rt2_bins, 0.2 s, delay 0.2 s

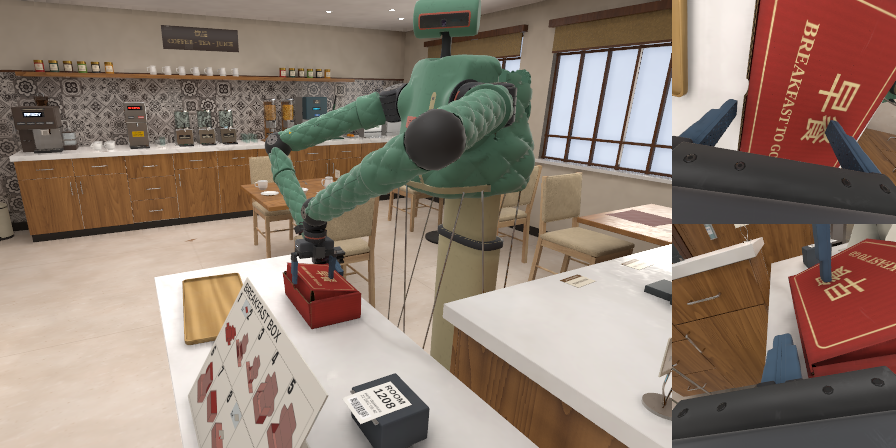R 472 16 919, 3 97 -24, 100 -3 0, 0. L 609 101 964, 6 0 -100, -100 2 -6, 110. Base. Camera 1084 1182 1499, -44 -85 -29, -89 46 0

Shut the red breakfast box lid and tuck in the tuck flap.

0 128 128 128 128 128 128 245 128 128 118 129 149 127 12 128 128 128
